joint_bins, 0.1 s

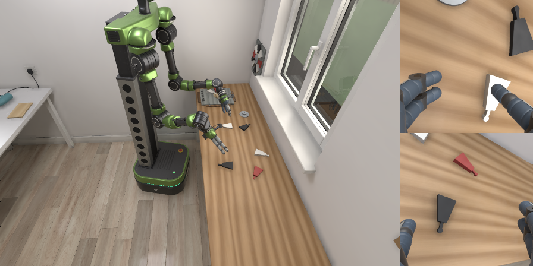R joints 28 5 116 28 -109 36, 548 -396 156, 66 -25 -71, 27 -81 53, 126, tips 0 -75 146, 12 74 147, -12 74 147. L joints -8 1 104 41 -64 117, 564 72 68, 32 -14 -94, 42 -87 27, 63, tips 0 40 145, 12 -39 147, -12 -39 147. Torso joints 596. Base. Camera 546 -1305 1092, -10 73 -67, 99 15 1

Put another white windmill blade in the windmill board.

128 128 128 128 128 128 255 128 128 128 128 128 128 128 128 128 121 144 106 125 117 129 127 128 128 128 128 128 128 128 128 128 128 128 128 128
